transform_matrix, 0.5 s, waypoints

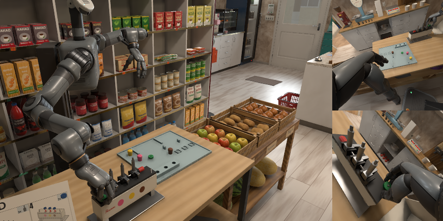R 165 -780 994, -1 2 -100, 84 -53 -2, 27, tips 17 25 123, 26 69 125, 6 68 124, -13 42 58. L 319 -34 1220, -36 -12 -92, -69 69 19, 96, tips 17 13 122, 29 -106 123, 6 -107 125, -18 -107 121. Base. Camera 259 -1512 1616, 16 90 -40, 99 -17 0
right matrix: 0.535 0.845 -0.015 0.165 0.845 -0.534 0.017 -0.780 0.006 -0.022 -1.000 0.994; gripper: 0.027; thumb: 0.017 0.025 0.123; index: 0.026 0.069 0.125; middle: 0.006 0.068 0.124; ring: -0.013 0.042 0.058
left matrix: -0.620 -0.695 -0.365 0.319 -0.710 0.695 -0.116 -0.034 0.334 0.187 -0.924 1.220; gripper: 0.096; thumb: 0.017 0.013 0.122; index: 0.029 -0.106 0.123; middle: 0.006 -0.107 0.125; ring: -0.018 -0.107 0.121
base: 0.000 0.000 0.000

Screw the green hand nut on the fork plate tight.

right matrix: 0.022 1.000 0.002 0.167 1.000 -0.022 0.009 -0.781 0.009 0.002 -1.000 0.995; gripper: 0.006; thumb: 0.019 0.049 0.116; index: 0.025 0.057 0.121; middle: 0.006 0.058 0.121; ring: -0.013 0.040 0.062
left matrix: -0.620 -0.695 -0.365 0.320 -0.710 0.694 -0.115 -0.035 0.334 0.188 -0.924 1.220
